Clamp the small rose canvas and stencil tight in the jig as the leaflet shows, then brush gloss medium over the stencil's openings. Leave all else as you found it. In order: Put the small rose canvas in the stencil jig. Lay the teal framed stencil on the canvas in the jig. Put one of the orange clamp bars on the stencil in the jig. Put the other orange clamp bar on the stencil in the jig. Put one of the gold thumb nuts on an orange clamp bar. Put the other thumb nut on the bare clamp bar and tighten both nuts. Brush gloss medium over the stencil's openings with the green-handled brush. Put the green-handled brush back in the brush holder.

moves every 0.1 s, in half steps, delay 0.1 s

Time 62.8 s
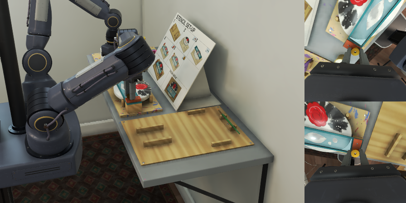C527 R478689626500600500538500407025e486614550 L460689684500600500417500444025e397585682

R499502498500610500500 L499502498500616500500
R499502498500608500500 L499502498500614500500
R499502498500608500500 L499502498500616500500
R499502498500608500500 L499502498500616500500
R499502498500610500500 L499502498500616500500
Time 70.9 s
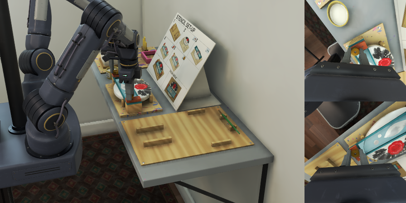C527 R478689626500600500542500591025e462592560 L460689684500600500587500450025e395589690

R499502498500620500500 L498502501502620499500
R499502498500608500510 L498502501500610500510
R499502498500570500509 L500502500500570500509
R499502498500528500500 L500502500502526499500
L499502498502504499500
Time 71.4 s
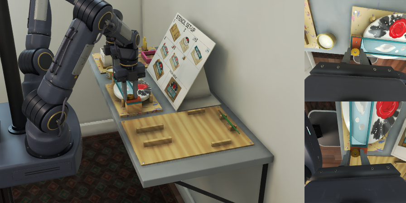C527 R478690626500600500593500537035e457589563 L460689684500600500529500404031e394590692

hold
hold
R499500498500492500500 L499500498500492500500
R499500498500450500500 L499500498500456500500
R499502498500406500500 L499500498500416500500
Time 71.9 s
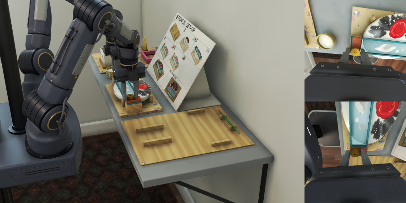C527 R478689626500600500587500550034e458590563 L460689684500600500541500409034e395590692

R499502498500386500500 L499502498500398500500
R499502498502384499500 L499502498500394500500
R497502499501384497500 L499502498500394500500
R497502499499380498500 L499500498500394500500
R499502498500382500500 L499500498502396499500
